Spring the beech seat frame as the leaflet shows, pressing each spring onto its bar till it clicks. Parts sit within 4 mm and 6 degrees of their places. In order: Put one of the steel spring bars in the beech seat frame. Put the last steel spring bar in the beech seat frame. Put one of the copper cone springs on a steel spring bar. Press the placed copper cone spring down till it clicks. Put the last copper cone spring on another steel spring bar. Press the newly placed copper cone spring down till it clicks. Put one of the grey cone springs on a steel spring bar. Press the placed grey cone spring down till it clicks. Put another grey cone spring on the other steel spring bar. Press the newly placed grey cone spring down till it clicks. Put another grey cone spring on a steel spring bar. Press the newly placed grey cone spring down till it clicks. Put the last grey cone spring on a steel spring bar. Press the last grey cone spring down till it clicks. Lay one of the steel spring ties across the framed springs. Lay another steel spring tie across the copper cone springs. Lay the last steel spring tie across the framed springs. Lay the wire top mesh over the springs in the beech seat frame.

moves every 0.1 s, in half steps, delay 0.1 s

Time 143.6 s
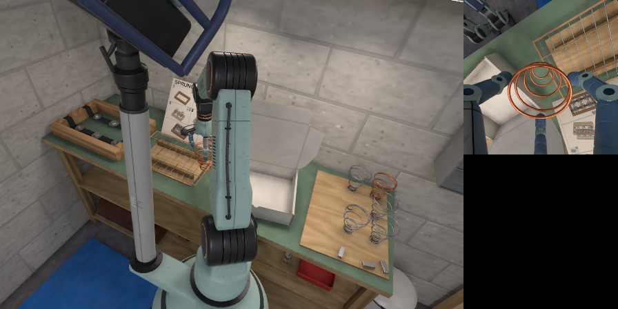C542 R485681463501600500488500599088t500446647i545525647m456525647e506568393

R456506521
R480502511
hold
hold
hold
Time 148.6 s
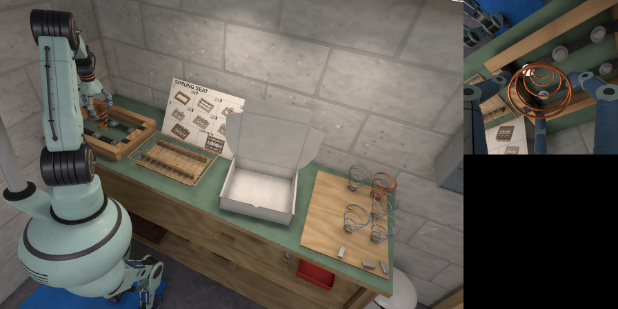C542 R359682521500600500487500599088t500446647i545525647m456525647e384572452

B500506500
hold
hold
hold
hold
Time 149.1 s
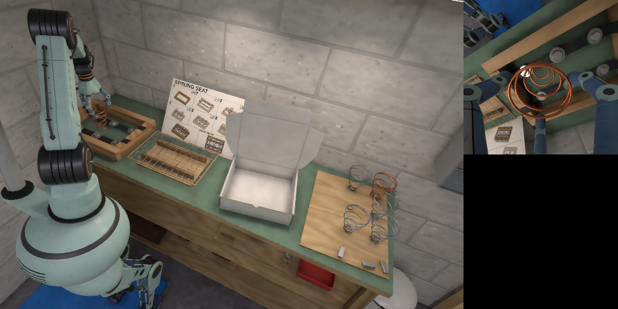C542 R357682521500600500487500599088t500446647i545525647m456525647e382572453

hold
R499504516
R501510535
R499518559
R498524579
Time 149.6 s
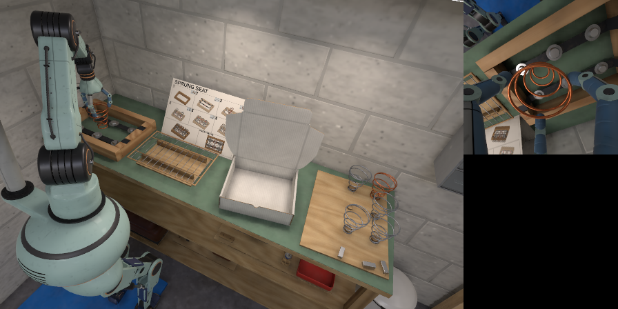C542 R357684526500600500487500599088t500446647i545525647m456525647e382574456

R500528591
R500528593
R498526589
R500528579
R500528553
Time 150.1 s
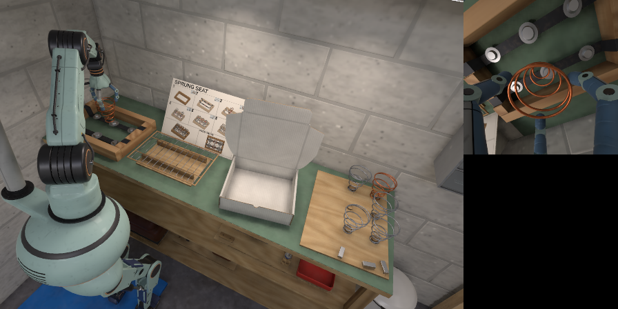C542 R356691550500600499487501599088t500446647i545525647m456525647e378593472

R500526526
R501514508
R500504500
hold
hold
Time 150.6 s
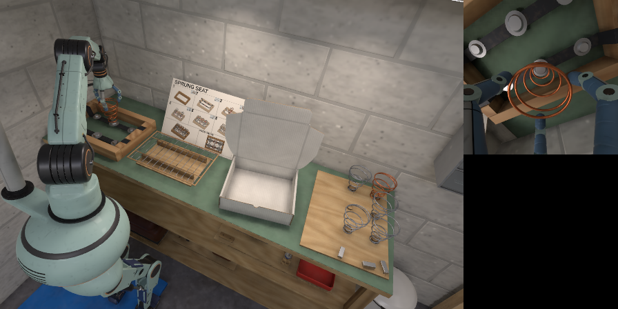C542 R356695556500600500487500599088t500446647i545525647m456525647e377601478

R500506502498500500500
R502510502
R502512502498500502500
R500510500
R500510500
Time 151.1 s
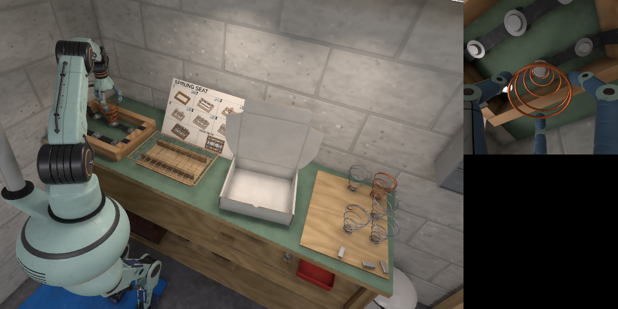C542 R356698556499600499487501599088t500446647i545525647m456525647e377603479

R500510500
hold
hold
hold
R500502500
R500506500t500502500i496499500m503499500
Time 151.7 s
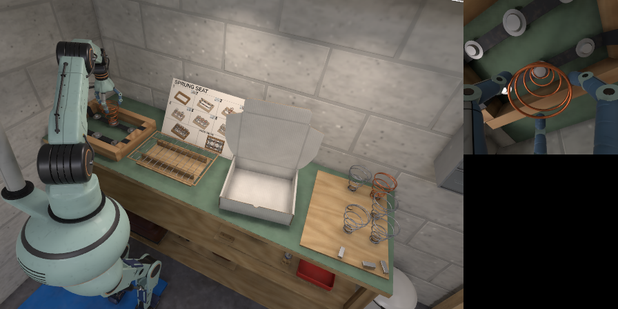C542 R356699556499600499487501599088t500446647i545525647m456525647e377604479

R500504498500500498500t500501500i499500500m501500500
Rt500499500i501500500m499501500
R501500496502500500500t500496500i503501500m497502500
R501498496t500494500i505502500m495502500
R500488498t500496500m496502500
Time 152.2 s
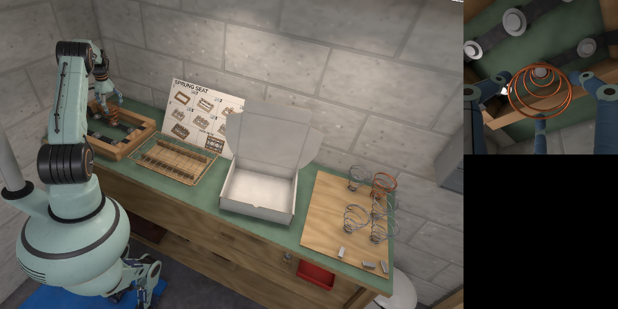C542 R357700555500600499487501599092t500444647i546526647m455526647e377604479

R498480500t500502500i499500500m501500500
R498476500t500507500i493497500m506497500
R500478500
R500486500t500501500i500501500m500501500
Rt500499500m497502500
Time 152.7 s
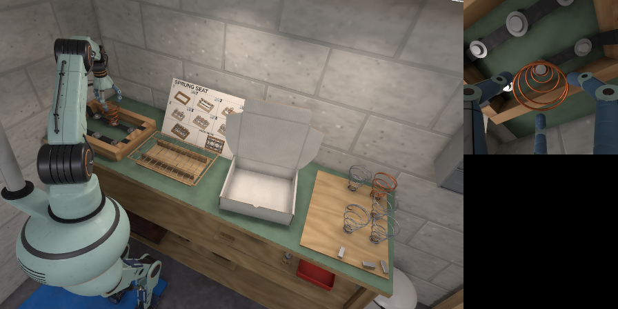C542 R356695555500600499487501599086t500447647i543525647m457525647e377601477

Rt500499500
Rt500504500i496498500m504498500
Ri497498500m504498500
Rt500505500
Rt500505500i496498500m503498500
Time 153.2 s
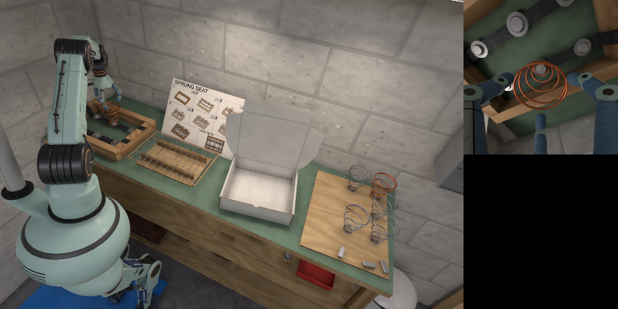C542 R356695555500600499487501599085t500449647i544525647m457525647e377601477

Rt500500499i499500500m501499500
Rt500503499i495497499m505497499
Rt500502500i498498500m502499500
Rt500504500i496497499m504497499
Rt500500501i500499500m499500500
Rt500501500
Rt500499500i501501500
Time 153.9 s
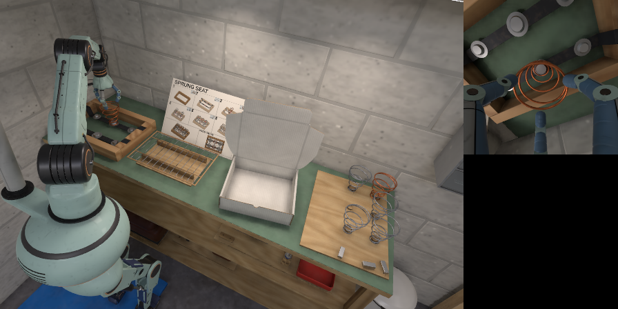C542 R356695555500600499487501599075t500454647i539522647m461522646e377601477

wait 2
R502508500502500498500
R502516500t500501500
R500518500
R500518500
R500520498
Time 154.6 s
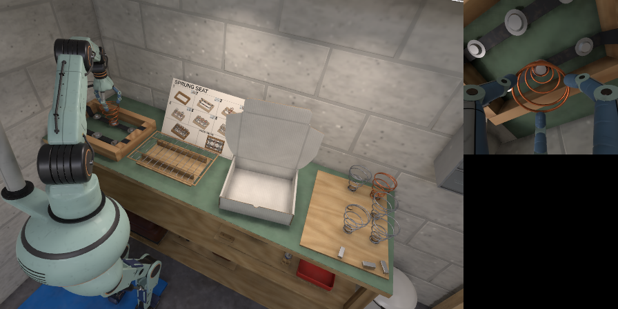C542 R357697555500600501487500599077t500454647i540523646m460523646e377601478

R502524498
R502524500498500500500
Rm501499501
R500522500i499499502
Rm502500501
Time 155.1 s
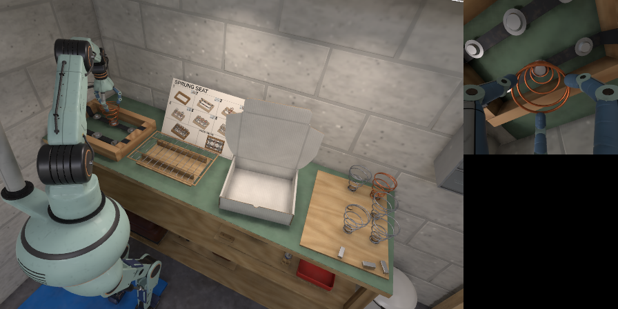C542 R357697555500600501487498599077t500454646i540523646m459523646e378601478

R500520500
R500506498i499500502m502500501
R502488498t500493501i505503502m496503501
R509466491498498498500t500483500i514508501m487508501
R522450479500494500500t500485500m487507500
R545466457500486500500t500491499i509505498m491505499
R568488440498478500500t500498500i502501499m497501499
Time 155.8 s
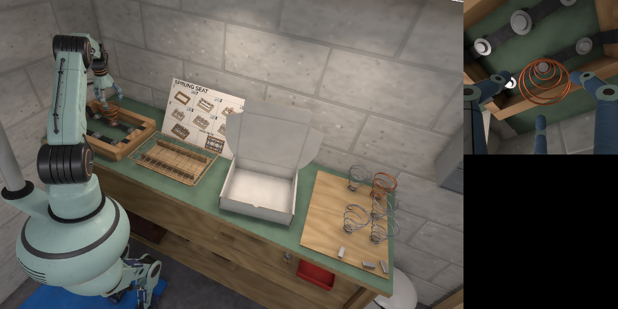C542 R359691553500600501485499599101t500441647i550529648m450529648e379596475

R576500431498476500500i500500499
R576502429498476500500t500501500
R576502429498476500500
R578502429498476500500
R578502429498476500500
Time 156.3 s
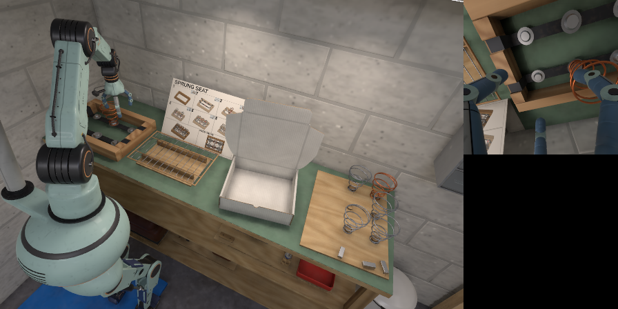C542 R379690535500600501464499593105t500440647i552530647m447530647e390580463

R576502431498476498500
R578502429498476498500
R578502429498476500500
R578502429498476500500
R576502429498476500500
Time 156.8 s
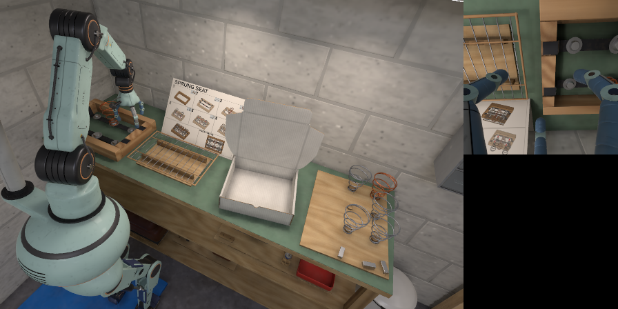C542 R402691514500600501442499581105t500440646i552530647m447530647e401569449

R576504429498476498500
R576502429498478498500
R576502429498476500500
R576502431500476500500
R578502431500476498500
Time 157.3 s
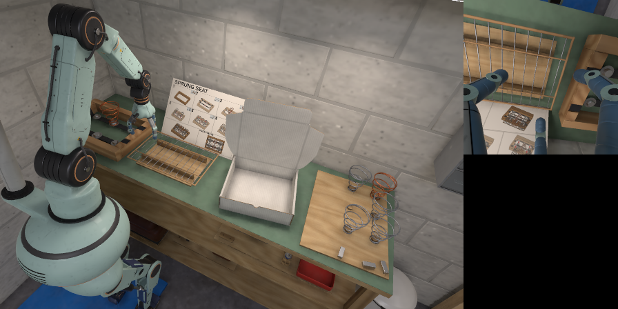C542 R422692497500600501426499568105t500440646i552530647m447530647e406565440

R578502431498476498500
R573502433498478500500
R566504440498480500500
R550502455498484498500
R531500472498490498500
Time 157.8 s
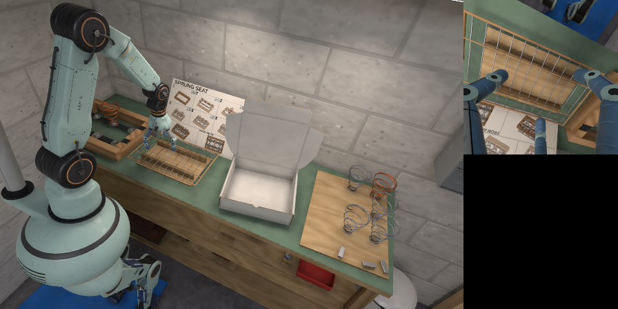C542 R442692479499600501414499551105t500440646i552530647m447530647e412562432

R514500486
hold
hold
hold
B500499500
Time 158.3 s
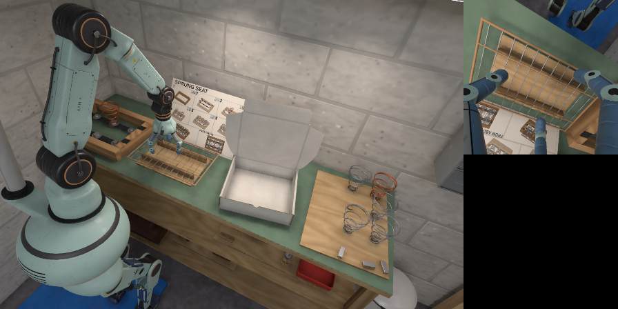C542 R446692475500600500412500547105t500440646i552530647m447530647e413562431

B500497500
R502500500 B500494500
B500491500
B500487500
B501484500
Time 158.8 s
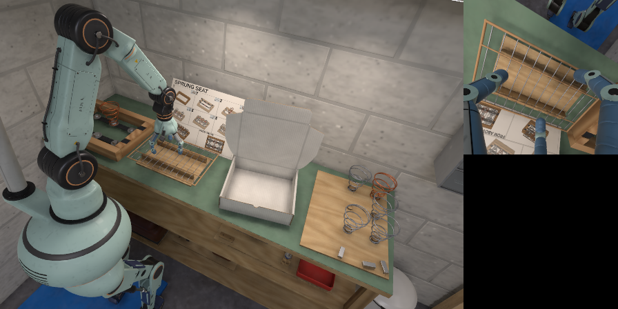C542 R448692474500600500412500547105t500440646i552530647m447530647e416562430

B501482500
B501479500
B500476500
B500474500
B501472500
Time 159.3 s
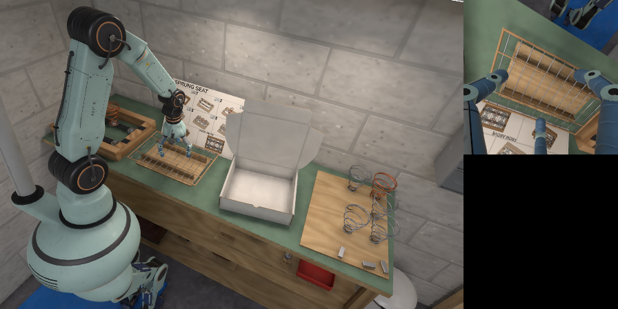C542 R458692470500600500412500547105t500440646i552530647m447530647e425562426

B501469500
B501467501
B501466501
B501465500
B501464500
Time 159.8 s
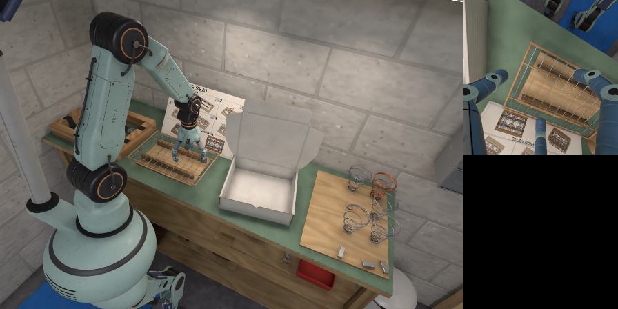C542 R474692463500600500412500547105t500440646i552530647m447530647e441562420

B501463500
B501461500
B501461500
B501461500
B501461500
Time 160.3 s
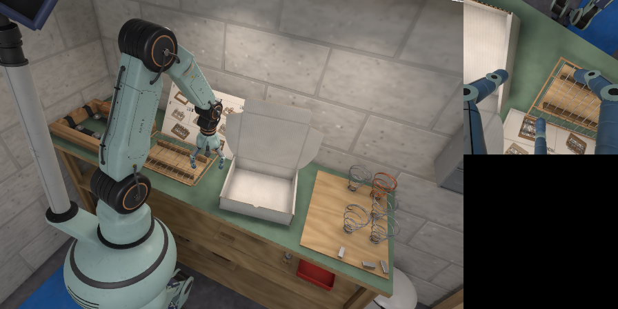C542 R493692455500600500412500547105t500440646i552530647m447530647e460562411

B501462500
B501462501
B501463501
B500464500
B500465500
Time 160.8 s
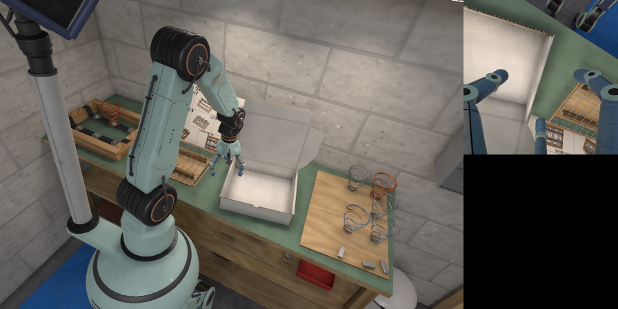C542 R512692447500600500411500547105t500440646i552530647m447530647e480562403

B501467500
B501468500
B501471500
B501473500
B501476500
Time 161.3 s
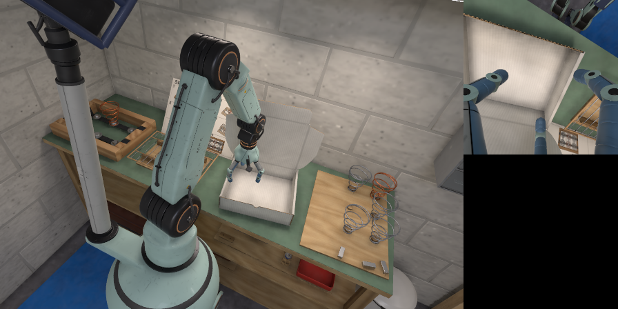C542 R529692440500600500412500547105t500440646i552530647m447530647e496562396

B500478500
B500480500
B500483500
B501486500
B501489500
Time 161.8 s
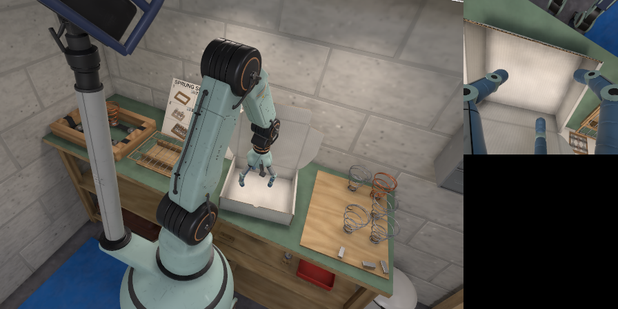C542 R540692435500600500412500547105t500440646i552530647m447530647e507562392

B500492500
hold
B500499500
B500499500
hold
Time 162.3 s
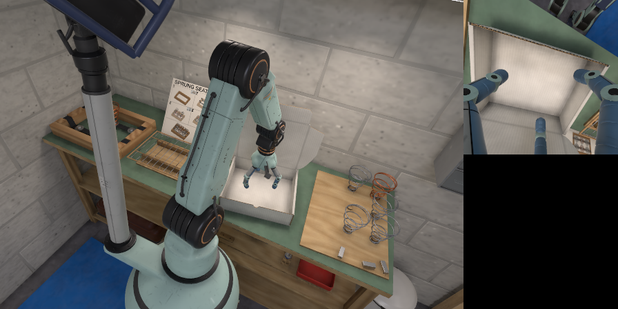C542 R543692434500600500412500547105t500440646i552530647m447530647e510562390

B500497500
B500496500
B500495500
B500495500
B500494500
